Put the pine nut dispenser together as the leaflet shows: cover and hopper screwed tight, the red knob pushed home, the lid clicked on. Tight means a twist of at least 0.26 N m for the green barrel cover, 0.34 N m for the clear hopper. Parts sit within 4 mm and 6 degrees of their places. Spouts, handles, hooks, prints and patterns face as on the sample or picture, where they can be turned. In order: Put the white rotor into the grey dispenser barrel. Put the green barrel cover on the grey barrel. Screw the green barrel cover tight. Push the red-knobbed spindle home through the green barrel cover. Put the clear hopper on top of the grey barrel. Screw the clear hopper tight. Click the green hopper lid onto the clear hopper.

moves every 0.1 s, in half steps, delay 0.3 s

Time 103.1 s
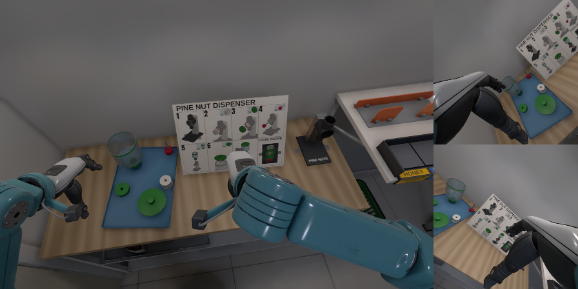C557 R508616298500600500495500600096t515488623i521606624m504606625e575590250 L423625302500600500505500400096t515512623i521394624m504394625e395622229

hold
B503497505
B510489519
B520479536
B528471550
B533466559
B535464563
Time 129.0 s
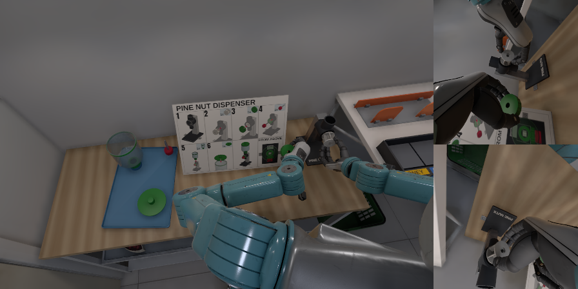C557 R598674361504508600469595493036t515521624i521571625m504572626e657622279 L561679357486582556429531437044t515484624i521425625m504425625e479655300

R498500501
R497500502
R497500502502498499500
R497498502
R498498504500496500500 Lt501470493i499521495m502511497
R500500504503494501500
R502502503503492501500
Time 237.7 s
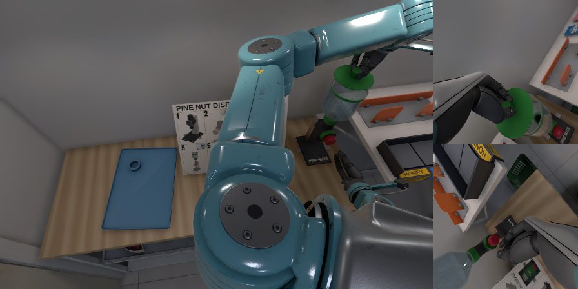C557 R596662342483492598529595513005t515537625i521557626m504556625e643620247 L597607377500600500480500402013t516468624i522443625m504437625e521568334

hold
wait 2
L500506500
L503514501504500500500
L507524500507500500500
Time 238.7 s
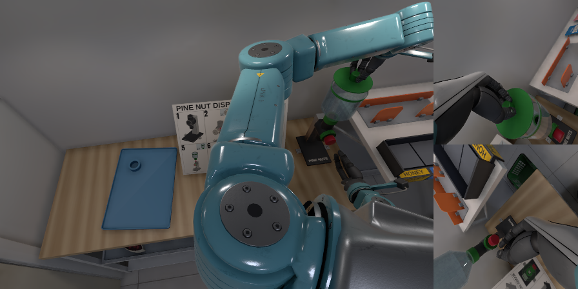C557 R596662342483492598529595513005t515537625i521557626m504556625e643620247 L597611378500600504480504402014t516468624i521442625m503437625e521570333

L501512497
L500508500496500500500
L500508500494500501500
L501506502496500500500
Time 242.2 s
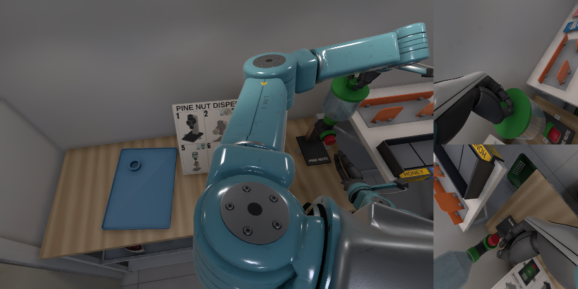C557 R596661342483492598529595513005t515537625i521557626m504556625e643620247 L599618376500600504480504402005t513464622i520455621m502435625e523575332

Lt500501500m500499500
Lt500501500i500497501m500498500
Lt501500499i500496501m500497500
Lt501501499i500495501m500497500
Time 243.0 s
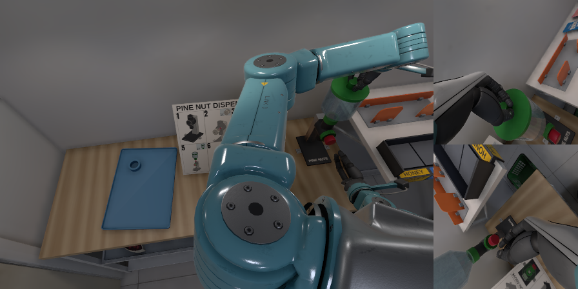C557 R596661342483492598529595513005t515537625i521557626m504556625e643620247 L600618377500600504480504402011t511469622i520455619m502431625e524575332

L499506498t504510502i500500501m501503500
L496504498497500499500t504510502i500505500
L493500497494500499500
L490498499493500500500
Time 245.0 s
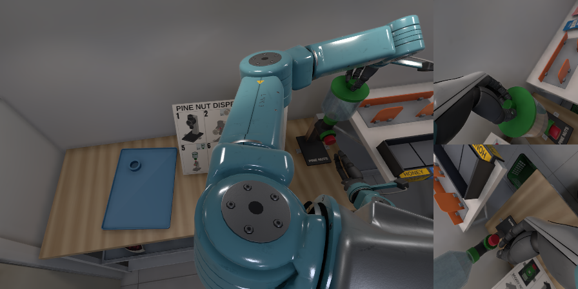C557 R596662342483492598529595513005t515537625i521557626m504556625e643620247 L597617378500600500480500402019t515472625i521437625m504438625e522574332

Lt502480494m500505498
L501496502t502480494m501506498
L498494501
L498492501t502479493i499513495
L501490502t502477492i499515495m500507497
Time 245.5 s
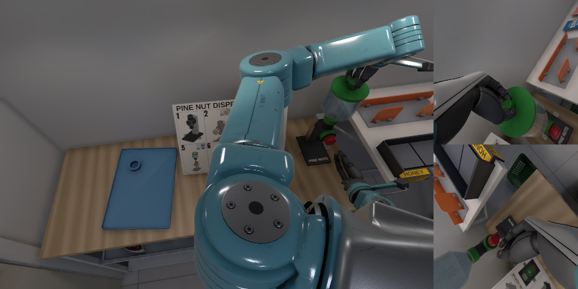C557 R596662342483492598529595513005t515537625i521557626m504556625e643620247 L597617377500600500480500402016t515469624i521438625m504439625e522574332

Lt503474490i499517493m500508496
Lt503473489m500509496
hold
hold
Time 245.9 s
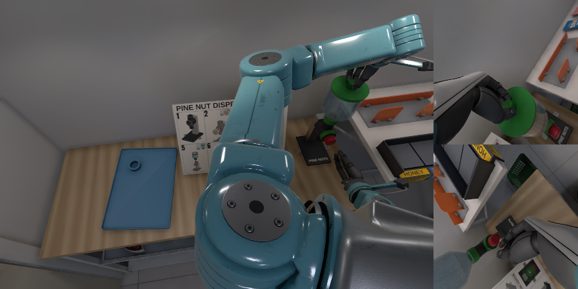C557 R596662342483492598529595513005t515537625i521557626m504556625e643620247 L597617377499600500480499402016t515469624i521438625m504439625e522574332

hold
L498492501t502479493i500513496m501506498
L498494501t501493498i500504499m500502499
Lt500501500i500499500m500499500
Lt500501500
Lt500501500i499498500m500498500
L500496500t500501500i499498500m500497500
R500500496t500498500i500502500m500503500 L500492500t500504499i500495500m500494500
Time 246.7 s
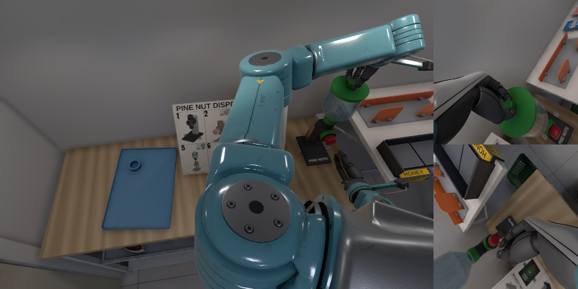C557 R596662342483492598529595513005t515537625i521557626m504556625e643620247 L597617378500600500480500402018t516471625i521438625m504438625e522574332

R501500487t500492500i500508500m500508500 L501480497t500510499i500489500m500489500
R505500478t500487500i500513500m500513500 L502468496t500514500i500485500m500485500
R506500468t500483500i500516500m500516500 L500452493t500515500i500485500m500484500
R504500462t500484500i500515500m500515500 L503438489
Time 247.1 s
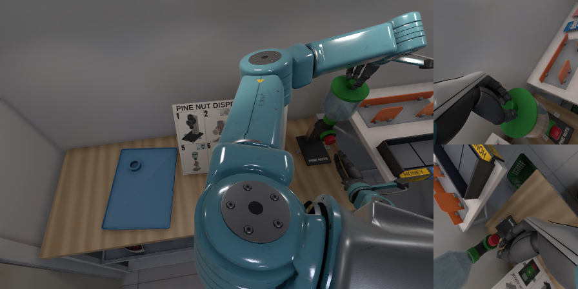C557 R596662342483492598529595513006t515536625i521557626m504557625e643620247 L597615378500600500480500402024t515474625i521435625m504435625e522573332

R506500461t500490500 L501436487t500505500
R505500466 L502444485i500498500e500464504
R504500476 L501460487e499474503
R502500485 L500474493
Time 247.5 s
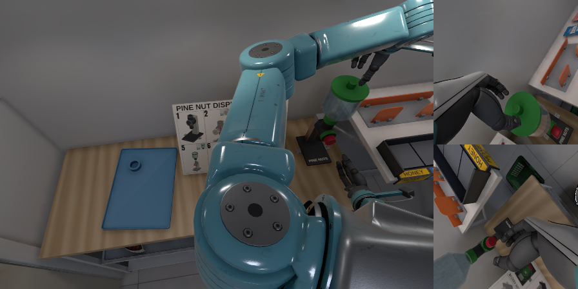C557 R597662335483492598529595512041t515519625i521575626m504575625e646621243 L597606376500600500480500402057t515490624i521418625m504417625e522569333

L501488497
hold
hold
hold
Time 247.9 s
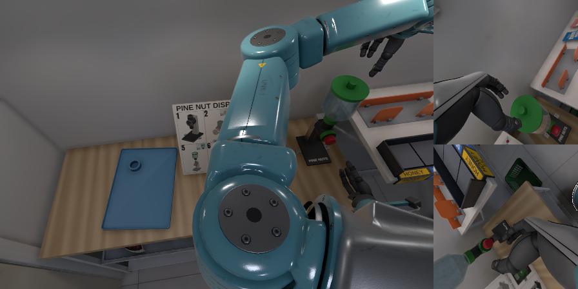C557 R598662330483492598529595513050t515514625i521579626m504579625e649621239 L598596374500600500480500402061t515491624i521416625m504415625e522564334

hold
hold
hold
R499500498
hold
L502500499
L503500501
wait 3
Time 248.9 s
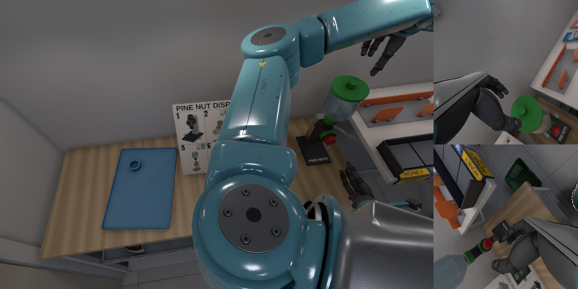C557 R598662329483492598529595513050t515514625i521579626m504579625e649621238 L598596374500600500480500402061t515491624i521416625m504415625e523564334

hold
hold
hold
hold
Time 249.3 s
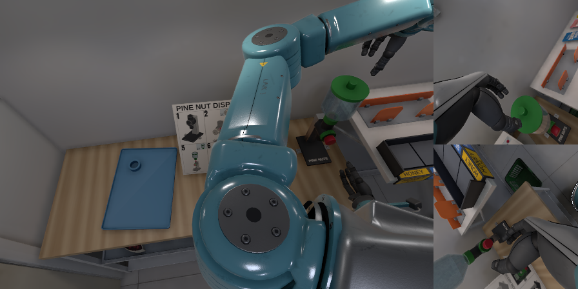C557 R598662329483492598529595513050t515514625i521579626m504579625e649621238 L598596374500600500480500402061t515491624i521416625m504415625e523564334

hold
hold
hold
hold
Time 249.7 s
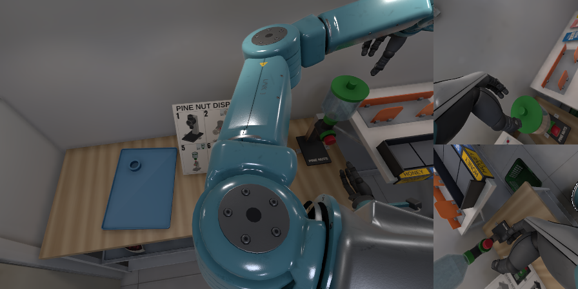C557 R598662329483492598529595513050t515514625i521579626m504579625e649621238 L598596374500600500480500402061t515491624i521416625m504415625e523564334

done
